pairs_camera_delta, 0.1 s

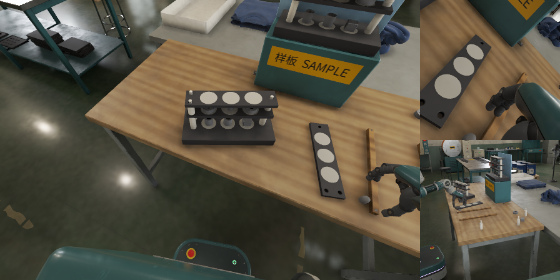R 421 132 441, 0 57 82, 18 -81 56, 72, tips 15 3 125, 24 90 126, 7 91 126, -10 40 66, -21 39 60. Base. Camera 505, 0 -55 -83

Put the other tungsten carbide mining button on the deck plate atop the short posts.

position x=-1 y=+7 z=+10 grip=-3 thumb thumb_x=+0 thumb_y=+2 thumb_z=+0 index index_x=+0 index_y=-2 index_z=+0 middle middle_x=+0 middle_y=-3 middle_z=+0 ring ring_x=+0 ring_y=+0 ring_z=+0 little little_x=+0 little_y=+0 little_z=+0 | base forward=+0 left=+0 turn_left=+0.0
